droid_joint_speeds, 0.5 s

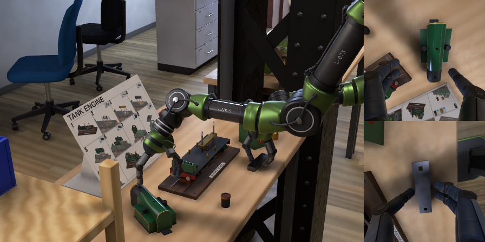R joints -26 -5 84 -27 -48 -135, 450 -79 870, -1 0 -100, -99 10 1, 38, tips 0 -28 145, 12 27 146, -12 27 146. L joints 5 16 75 -33 -65 -124, 613 323 973, 2 2 -100, 59 81 3, 99, tips 0 59 146, 12 -57 147, -12 -58 147. Torso joints 830. Base. Camera -82 1416 1756, 44 -79 -42, -88 -48 -2

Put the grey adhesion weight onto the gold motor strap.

[0.00, 0.00, 0.00, 0.00, 0.00, 0.00, 0.70, 0.000, 0.000, 0.000, 0.000, 0.000, 0.000, 0.000, 0.000, 0.000, 0.09, 0.09, -0.27, -0.04, 0.10, 0.13, 0.21, 0.000, 0.000, 0.000, 0.000, 0.000, 0.000, 0.000, 0.000, 0.000, 0.000, 0.000, 0.000, 0.000]
